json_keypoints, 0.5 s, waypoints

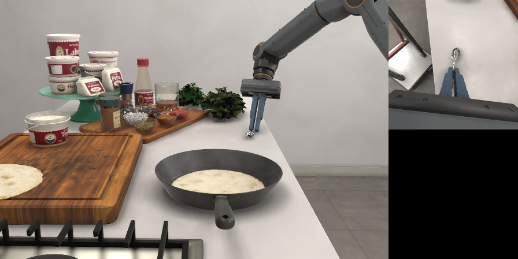R 637 36 17, -27 53 -80, 89 45 0, 6. Camera -220 1134 390, 69 -67 -27, -69 -72 0
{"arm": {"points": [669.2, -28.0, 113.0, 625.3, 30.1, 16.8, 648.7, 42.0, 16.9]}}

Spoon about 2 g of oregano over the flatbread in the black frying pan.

{"arm": {"points": [680.6, -17.9, 144.2, 632.0, 38.2, 49.1, 653.0, 47.8, 47.0]}}
